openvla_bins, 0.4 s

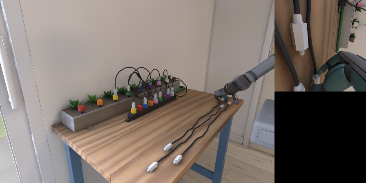R 503 49 974, 50 52 70, -74 -16 65, 13, tips 12 21 105, 12 57 105, 5 37 62. Base. Camera 354, -1 -95 -30

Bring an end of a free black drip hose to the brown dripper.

128 129 128 128 129 128 18 128 132 128 128 122 128 128 128 128 128 128 128
